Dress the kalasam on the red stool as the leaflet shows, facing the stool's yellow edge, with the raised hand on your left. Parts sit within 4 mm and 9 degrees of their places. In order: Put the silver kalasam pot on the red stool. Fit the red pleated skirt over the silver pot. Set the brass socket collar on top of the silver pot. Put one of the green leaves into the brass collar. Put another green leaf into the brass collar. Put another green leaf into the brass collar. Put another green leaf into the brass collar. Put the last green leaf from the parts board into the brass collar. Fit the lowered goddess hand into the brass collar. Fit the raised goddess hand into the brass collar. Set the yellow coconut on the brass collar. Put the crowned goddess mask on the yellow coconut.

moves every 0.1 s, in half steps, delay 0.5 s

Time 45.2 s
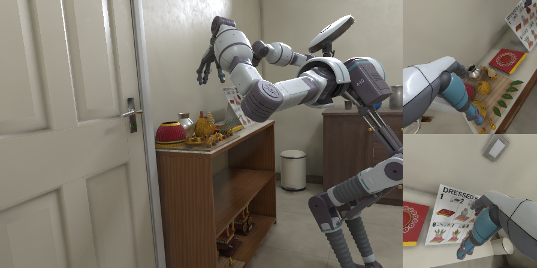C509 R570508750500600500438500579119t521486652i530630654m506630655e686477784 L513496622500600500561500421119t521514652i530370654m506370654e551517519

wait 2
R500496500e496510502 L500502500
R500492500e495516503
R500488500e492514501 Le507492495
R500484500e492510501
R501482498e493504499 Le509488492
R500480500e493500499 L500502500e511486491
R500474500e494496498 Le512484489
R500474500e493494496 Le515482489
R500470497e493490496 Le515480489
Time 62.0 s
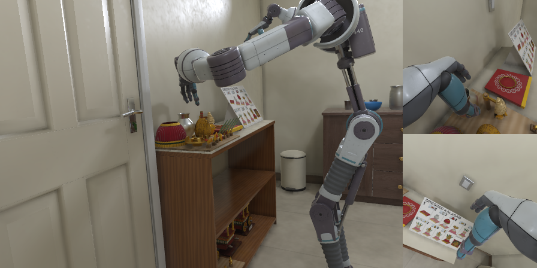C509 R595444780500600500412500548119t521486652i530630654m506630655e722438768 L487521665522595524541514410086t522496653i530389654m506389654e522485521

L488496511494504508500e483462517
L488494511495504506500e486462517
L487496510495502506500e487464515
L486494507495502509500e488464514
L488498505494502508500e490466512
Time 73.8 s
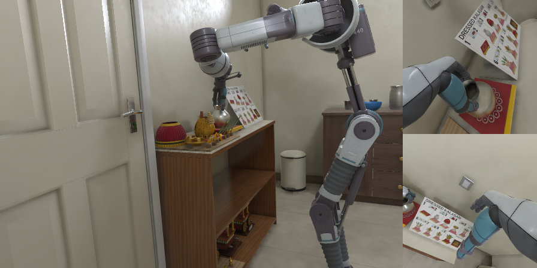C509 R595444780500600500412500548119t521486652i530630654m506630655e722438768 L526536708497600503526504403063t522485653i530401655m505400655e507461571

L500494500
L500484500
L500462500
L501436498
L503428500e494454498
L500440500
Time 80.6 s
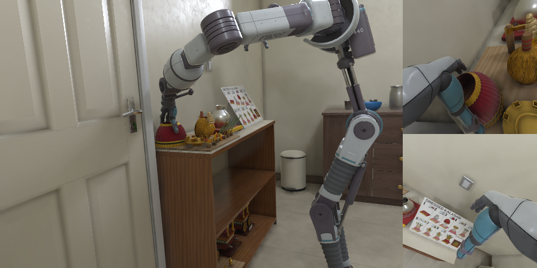C509 R595444780500600500412500548119t521486652i530630654m506630655e722438768 L459554628499600502539502408119t522532641i530352642m506352643e519459511

Li500511507m500510507
Lt500495503i500505503m500505503
Lt500499501i500505502m500501500
Lt500499499i500505502m500503500
Lt500491501i500509503m500506501
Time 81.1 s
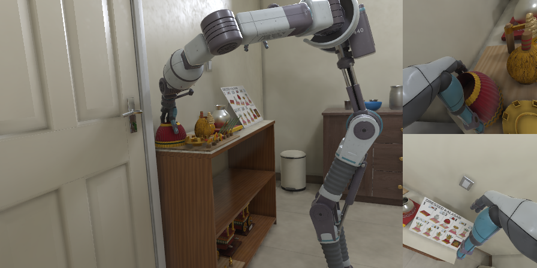C509 R595444780500600500412500548119t521486652i530630654m506630655e722438768 L459554628500600502539502408119t521525645i530359647m506359648e519459511

Lt500484503i500513503m500507501
L500500500t500484504
L500496500t499483504i499516505m500510502
L500486500m500511503
L500464500
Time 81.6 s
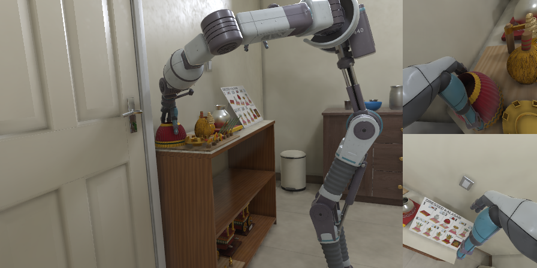C509 R595444780500600500412500548119t521486652i530630654m506630655e722438768 L459554628499600502539502408119t522522647i530366651m506365652e519459511

L502442501
L502418501
L500404500e503462484
L500394500e503456484
L500394500e505462485
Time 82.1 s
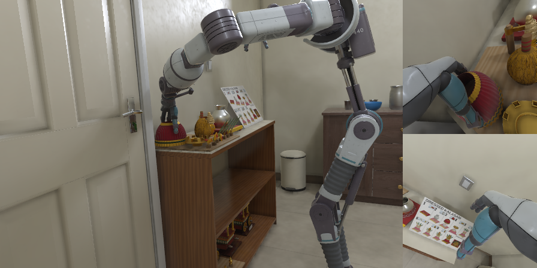C509 R595444780500600500412500548119t521486652i530630654m506630655e722438768 L459552628500600501539501408119t522519649i530366651m506365653e519459511

L502392501e505466488
L500402500e505468491
L500430500e501478496
L500458500e500486500
L500486500
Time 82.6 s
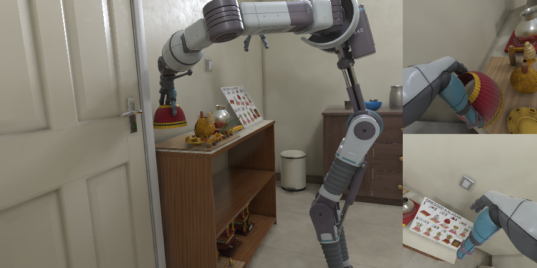C509 R595444780500600500412500548119t521486652i530630654m506630655e722438769 L459529628499600502539502408119t522519649i530366651m506365653e520450506

hold
Lt497484503
L500500500
hold
hold
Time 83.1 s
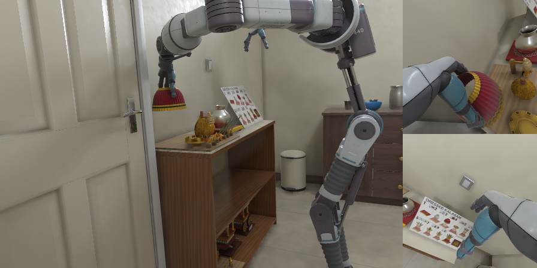C509 R595444780500600500412500548119t521486652i530630654m506630655e722438769 L459510628500600501539501408119t522519649i530366651m506365653e521444504

L506500508
L517500520
L536500541
L553498561500502500500
L567498578e479492537
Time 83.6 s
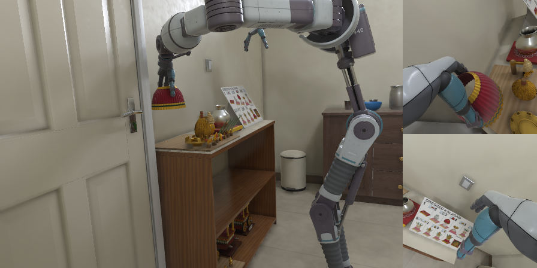C509 R595444780500600500412500548119t521486652i530630654m506630655e722438768 L459509628500600501539502408119t521519649i530366652m506365653e521443504

L574498589e475490547
L577498592500502500500e475494555
L577496592502502501500e475496560
L578500587e475500563
L576500586500502500500e475500566
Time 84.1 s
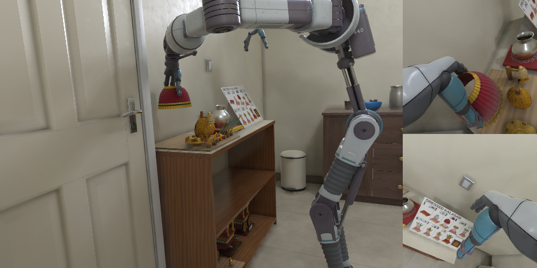C509 R595444780500600500412500548119t521486652i530630654m506630655e722438768 L469509641500600502538502408119t521519649i530366652m506365653e518443510

L573498586t500484503m501511502e476500571
L575498591503502500500e478500578
L578498590
L578496590
L577500589500502500500e485502592
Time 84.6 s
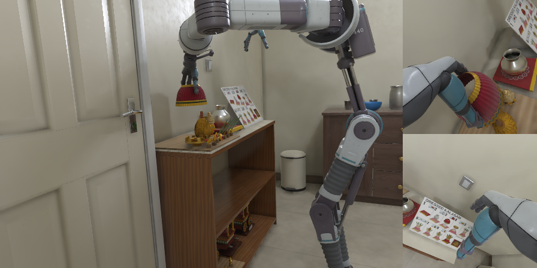C509 R595444780500600500412500548119t521486652i530630654m506630655e722438768 L488509663499600502537502407119t521519649i530366652m506365653e513442523

L573502586e489500593
L569514580e493510589
L562536572502502501500e497526584
L548566557e500542568
L534586540e504554548
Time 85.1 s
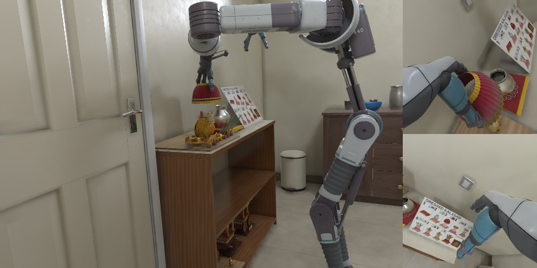C509 R595444780500600500412500548119t521486652i530630654m506630655e722438769 L508508687499600502536502407119t522519649i530366652m506365653e507442544

L519600521501502498500e507562529
L508602509e507562514
L502586501e507552504
L500560500e506538500
L500532500e503520500
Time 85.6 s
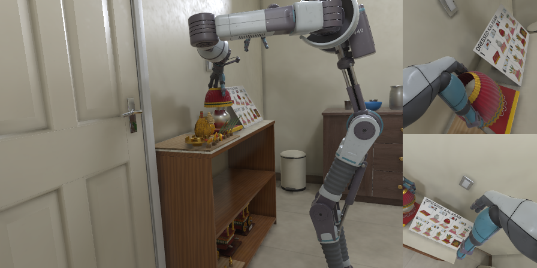C509 R595444780500600500412500548119t521486652i530630654m506630655e722438769 L525521707499600502535502406119t522519649i530366652m506365653e505450570

L501516498
L498502499502500501500
L498498499
hold
hold
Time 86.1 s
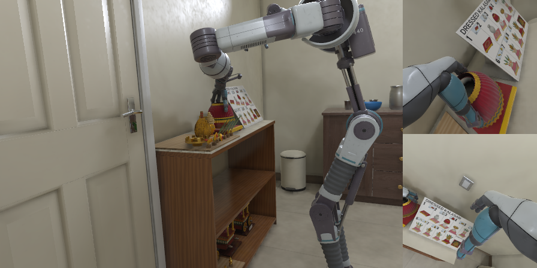C509 R595444780500600500412500548119t521486652i530630654m506630655e722438768 L526540708500600502534502406119t522519649i530366652m506365653e507461572

hold
L501502498497500500500
L503506497
L501510498499500502500
L500510500
L500510500
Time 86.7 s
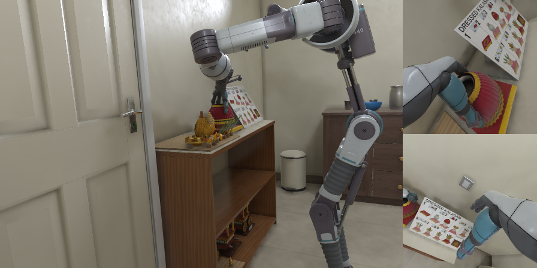C509 R595444780500600500412500548119t521486652i530630654m506630655e722438769 L526541708499600503534503406119t522519649i530366652m506365653e507462572

L500510500
L500512500
L500510500
L500510500
L500510500
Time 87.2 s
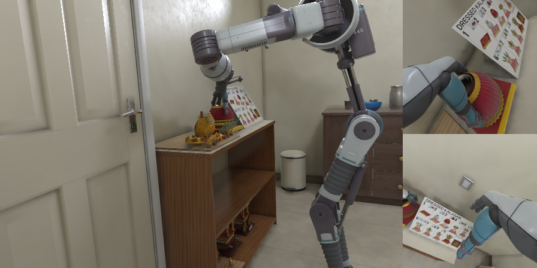C509 R595444780500600500412500548119t521486652i530630654m506630655e722438769 L526543708498600502534502406119t522519649i530366652m506365653e507463573

L500510500
L500510500
L500510500
L503508500
L501508498t498485503i498515504m501510501
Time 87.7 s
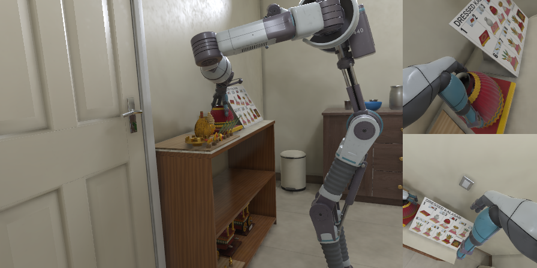C509 R595444780500600500412500548119t521486652i530630654m506630655e722438769 L526546708499600502534502406119t522519649i530366652m506365653e507465573

L500506500t499493502i499507503m501505501
Lt501500500i501500500m500500501
L500500500t500501500i500500499m500499500
Lt500501499i500498499m500499499
Li500496498
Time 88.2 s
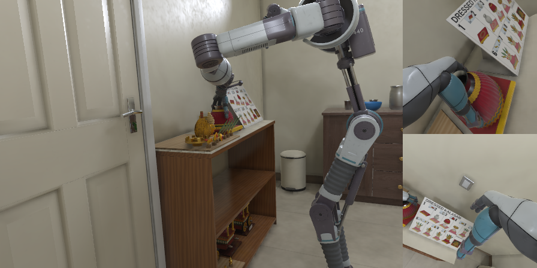C509 R595444780500600500412500548119t521486652i530630654m506630655e722438769 L527548708498600502534502406119t522519649i530366652m506365653e508467573

Lt500501498i500498498m500498498
Lt498504497i500496496m500494496
Lt501509494i500490491m500491494
Lt498508495i500489490m500493495
L500492500t499503498i500495496m500497497
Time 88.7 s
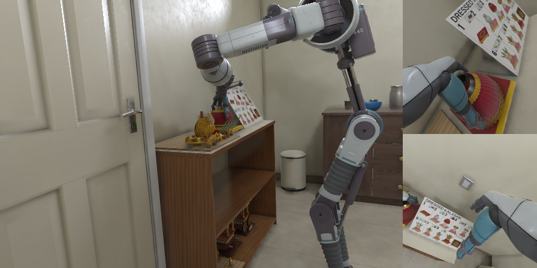C509 R595444780500600500412500548119t521486652i530630654m506630655e722438769 L526549708498600502534503406119t522521648i530364651m506364653e508467573

L500480500t500499501i500500501
L500454500
L500430500e493458496
L500410500t500499500i500501501e490444497
L503404500e491440498
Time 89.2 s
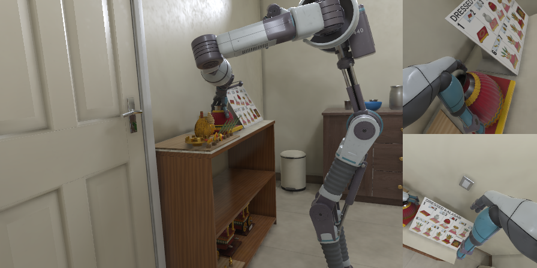C509 R595444780500600500412500548119t521486652i530630654m506630655e722438769 L526548707498600502534502406119t521530642i530354642m506355646e508467573

L502424501e494454498
L499446502e498468499
L500478500e498486499
L500492500
hold
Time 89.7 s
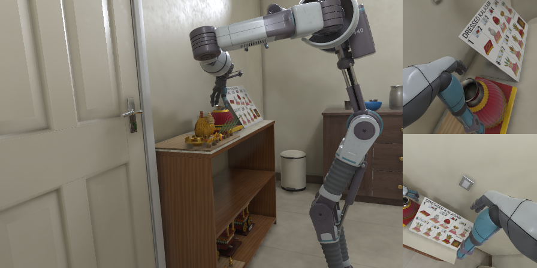C509 R595444780500600500412500548119t521486652i530630654m506630655e722439769 L527530707498600502534502406119t522528643i530356645m506356646e506456572

hold
hold
hold
L500508500t500503498i500497497m500497497
L500520500t500504498i500496497m500496497
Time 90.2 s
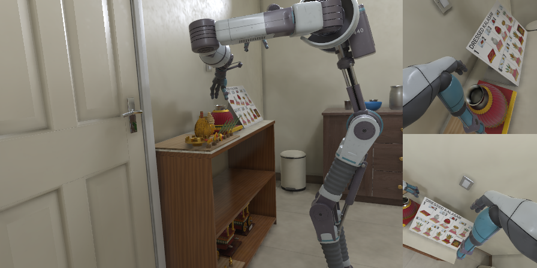C509 R595444780500600500412500548119t521486652i530630654m506630655e722438769 L527523707499600502534502406119t522528643i530356645m506356646e505452571

L498536499t500504498
L498550499
L500558500501500498500
L500562500e505532504
L498560499
L500556500500500500500
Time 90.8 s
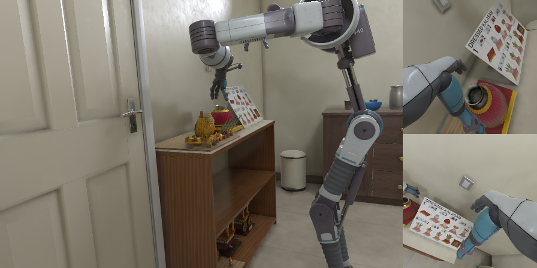C509 R595444780500600500412500548119t521486652i530630654m506630655e722438769 L526527707499600502534502406119t522532641i530353642m506352643e506454571

L500550500
L499540502
L500528500
L501516498
hold
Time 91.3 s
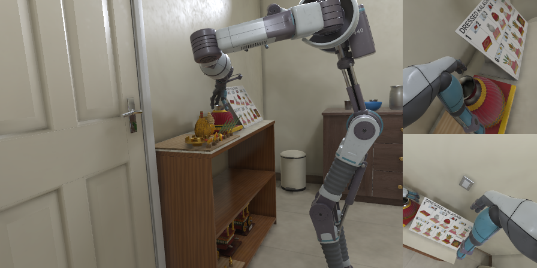C509 R595444780500600500412500548119t521486652i530630654m506630655e722438769 L526541707499600502534502406119t522532641i530352642m506352643e507462572

L500502500
Lt500498501i500503502m500502502
Lt500494503i500507504m500506504
Lt500491505i500510506m500509506
Lt500489507i500511507m500510507
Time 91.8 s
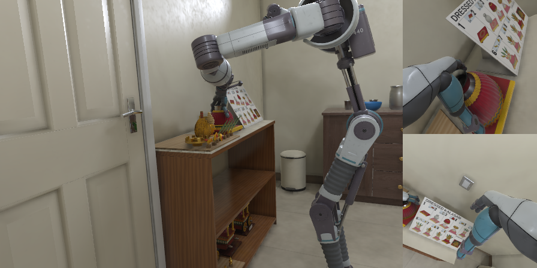C509 R595444780500600500412500548119t521486652i530630654m506630655e722438769 L526549707499600502534502406119t522532641i530352642m506352643e508468572

Li500509507m500510507
Li500503502m500505503
Lt500502499i500502501
Lt500500498i500506502m500503500
Lt500492501i499511504m500506501
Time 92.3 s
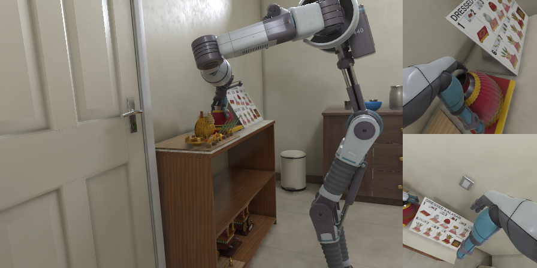C509 R595444780500600500412500548119t521486652i530630654m506630655e722438769 L526549707499600502534502406119t522526645i530360647m506359648e508468572

Lt500484503i499514504m500507501
Li499512503
L500498500t499484504i499517505m500510502
L499496502m500512503
L499492502t498486503
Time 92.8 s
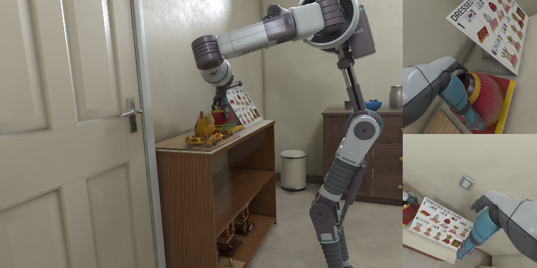C509 R595444780500600500412500548119t521486652i530630654m506630655e722438769 L526549707499600502534502406119t522523647i530367652m506366652e508468572

L497492503t498484503
L497494503
L497500503e499492504
L499504502
L499508502
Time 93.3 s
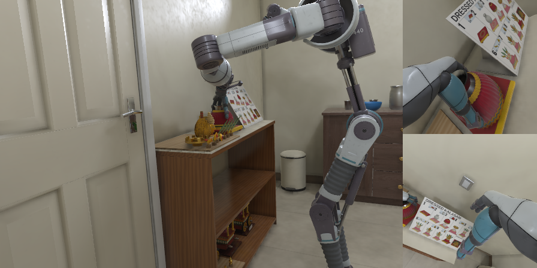C509 R595444780500600500412500548119t521486652i530630654m506630655e722438769 L526548707499600502534502406119t522519648i530367652m506367653e508468572

hold
L500504500
hold
L500502500t498488502i500513504m501508501
Lt499496501i500504502m500503501
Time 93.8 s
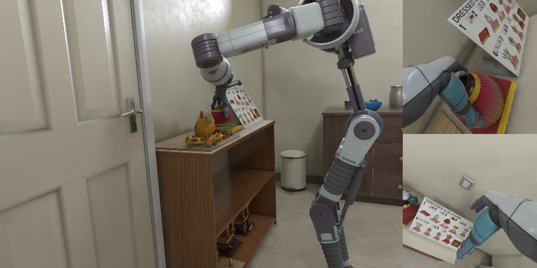C509 R595444780500600500412500548119t521486652i530630654m506630655e722438769 L526548708499600502534502406119t522519649i530367652m506366653e508467573

Lt500501500i500500499m500499500
hold
Lt500501499i500500499m500500499
Lt500501499i500499500m500499499
Lt499503498i500497499m500497498
Lt500507495i499492495m500491494
Lt501508495i499492494m500491493
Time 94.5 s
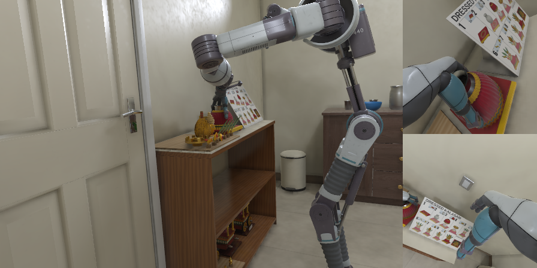C509 R595444780500600500412500548119t521486652i530630654m506630655e722438769 L526549708499600502534502406119t522520649i530365651m506365653e508467573

Lt499504497m500495496
Lt499500499i500498498
Lt499499501
L500498500
L500492500
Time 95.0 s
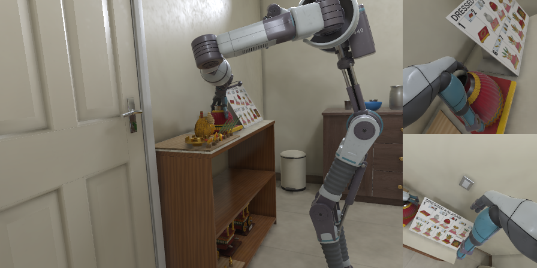C509 R595444780500600500412500548119t521486652i530630654m506630655e722438769 L526549708499600502534502406119t522526645i530360648m506359649e508467573

L500478500
L500452500
L500428500e493454496
L500410500e490442497
L502406501e493442496
L503428500e494458498
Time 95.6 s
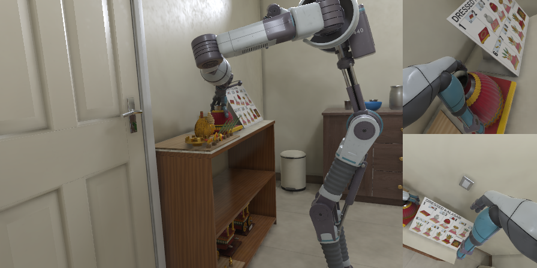C509 R595444780500600500412500548119t521486652i530630654m506630655e722438769 L526548708499600502534502406119t521528644i530356645m506356646e508467573

L500448500
L501482498
L499492502
hold
hold
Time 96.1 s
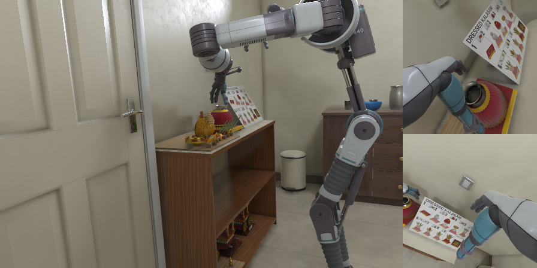C509 R595444780500600500412500548119t521486652i530630654m506630655e722438769 L526527708499600502534502406119t521528644i530356645m506356646e506456572

hold
Lt500498501i499502502m500509501
Lt500494504i496506505m500540500
L500500500t503489507i494511507m501576475
Lt503488507i493512506m502574451
Lt501490505i496509504m503545452
Lt498495502m502514476
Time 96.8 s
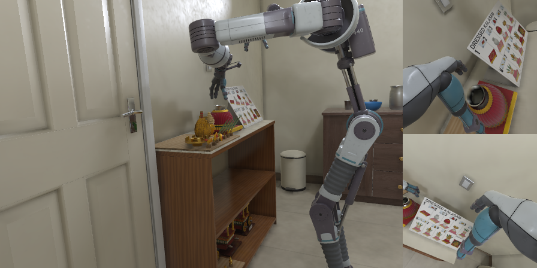C509 R595444780500600500412500548119t521486652i530630654m506630655e722438769 L526523708499600502534502406119t521528644i530356645m506356646e505452572

Lm501503492
Lm500501495
L500500497
L496496486
L489492470
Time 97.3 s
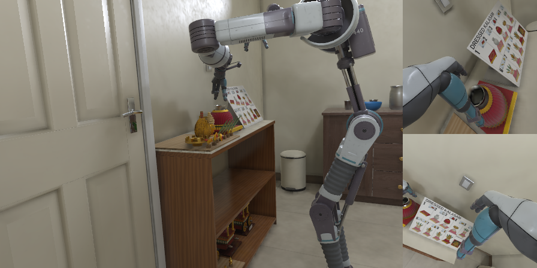C509 R595444780500600500412500548119t521486652i530630654m506630655e722438769 L526523708499600502534502406089t523516651i522369652m508442604e505452572

L477490438500502500500
L466492408e502484402
L459496388500502500500e506482382
L455498383500502500500e513486377
L456506379498502499500e521492373
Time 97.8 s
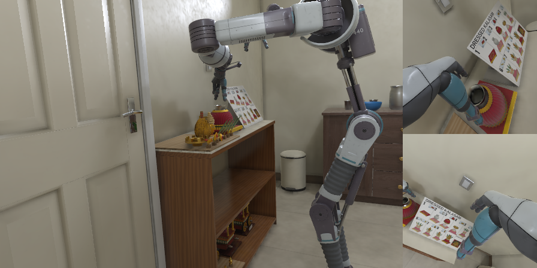C509 R595444780500600500412500548119t521486652i530630654m506630655e722438769 L526522707499600502534502406084t521514652i522372653m508446593e505452571

L455500380498502499500e528488374
L457500381498502499500e536486378
L458502383498502499500e541488385
L455498380500502500500e549486387
L455502377498502499500e554490391
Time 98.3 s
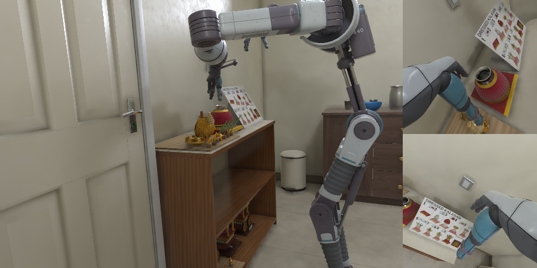C509 R595444780500600500412500548119t521486652i530630654m506630655e722438768 L517521683499600502533503405084t521514652i522372653m508446593e507449545

L455500380498502499500e557490399
L458504386498502499500e558494407
L459516394e556500419
L462538402498502499500e549506437
L470566422
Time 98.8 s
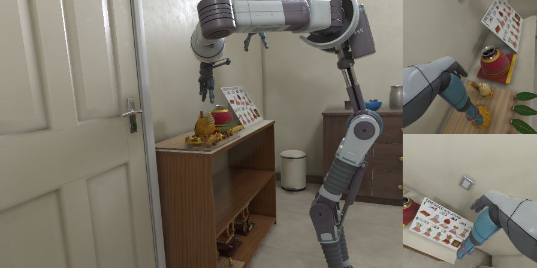C509 R595444780499600500412500548119t521486652i530630654m506630655e722438768 L504521648499600503531503405084t521514652i522372653m508446593e520445506

L478590442500502500500
L482608453500502500500
L483604462500502500500
L488580471
L494550482e496506505
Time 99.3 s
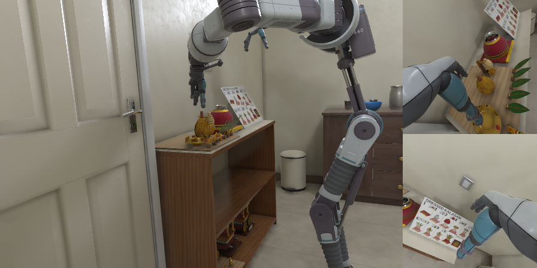C509 R595444780500600500412500548119t521486652i530630654m506630655e722438768 L495525621499600503529503404084t521514652i522372653m508446593e533445488

L498522490
hold
hold
hold
L500502503500502500500
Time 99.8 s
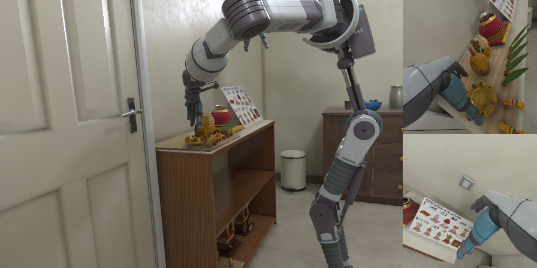C509 R595444780500600500412500548119t521486652i530630654m506630655e722438768 L490549609500600503527503404084t521514652i522372653m508446593e536452485

L500506506
L502516507
L503526508
L503532505499500502500
L502534501
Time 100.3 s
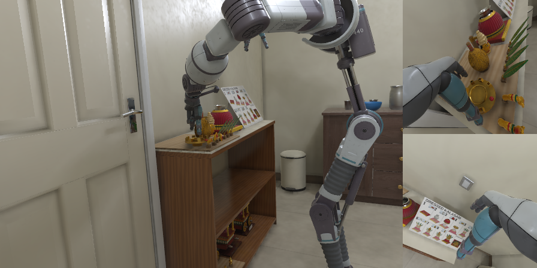C509 R595444780500600500412500548119t521486652i530630654m506630655e722438769 L490552608500600503528503404084t521514652i522372653m508446593e535452486

L500528500
L500518500
hold
hold
Lt500498501i499502501
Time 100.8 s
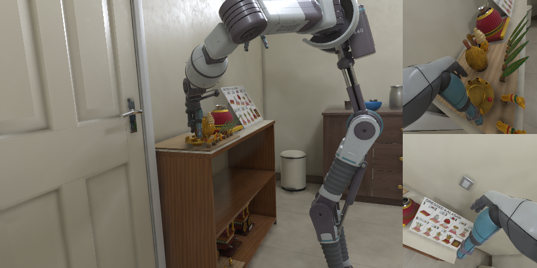C509 R595444780500600500412500548119t521486652i530630654m506630655e722439769 L490558609499600502527502404084t521514652i522372653m508446593e533454488

Lt500495501i499505501
Lt500492501i500509501
Lt500499500
Lt500493503i500506502
Lt500480505i500518504m500500497
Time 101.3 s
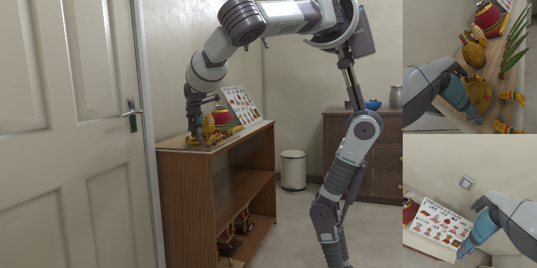C509 R595444780500600500412500548119t521486652i530630654m506630655e722438769 L490561609499600502527503404084t521514652i522373654m508446593e533455489

Lt500467505i501531503m500501496
Lt501465505i502536503m500500496
Lm500500496
L500498500t501466504m501500496
L500490500m501500496
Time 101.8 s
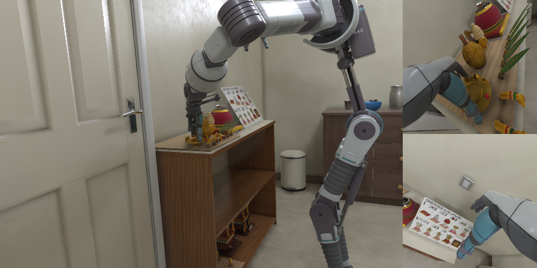C509 R595444780500600500412500548119t521486652i530630654m506630655e722439769 L490561609499600502527503404079t521511652i521377655m508446593e533455489

L499472502m500500496
L499450502
L500424500m500500496
L501406498e515468479
L501396498
